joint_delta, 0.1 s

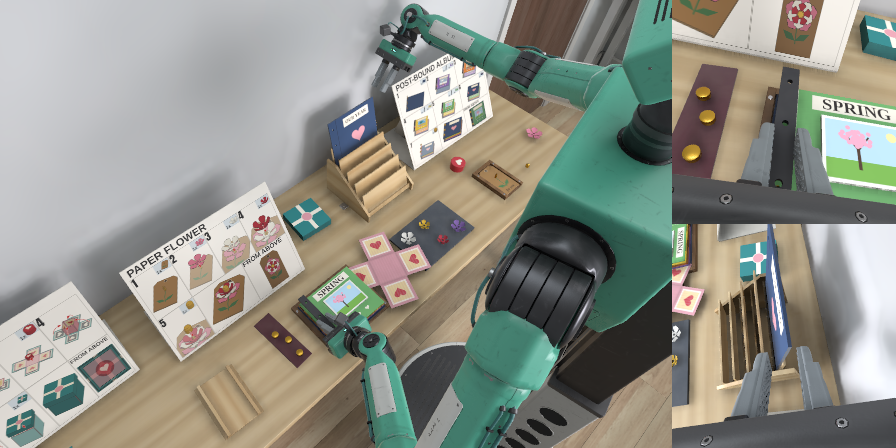R joints 50 36 -30 49 -95 88 -84, 722 -396 1099, 9 63 -77, 98 -19 -3, 24. L joints -5 42 -50 100 134 34 89, 452 230 875, 83 -16 -54, -18 -98 1, 19. Torso joints 911. Base. Camera 112 671 2068, 34 -48 -81, -80 -60 1

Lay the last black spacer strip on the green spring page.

L500497499493495493502481 B500500500
